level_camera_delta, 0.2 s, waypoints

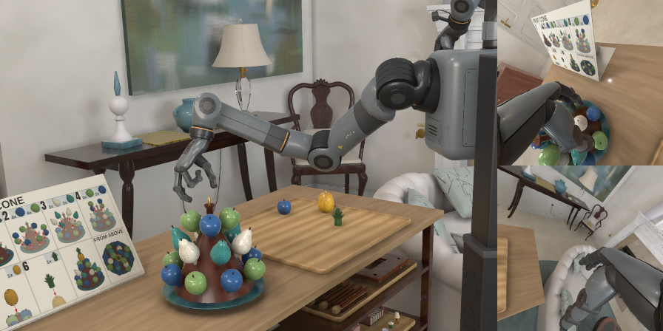R 614 139 1889, 0 100 0, -4 0 100, 96, tips 17 -13 122, 29 106 123, 6 107 125, -18 107 121. L -147 413 1513, 34 94 2, 85 -31 43, 62, tips 17 -7 124, 27 -86 125, 6 -86 125, -13 -40 66. Base. Camera 645, -1 23 97, 100 4 0

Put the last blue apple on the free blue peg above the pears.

R501500500500500500500 L511513553502510504499t500501500i500500500m500500500r500500500 B500500500
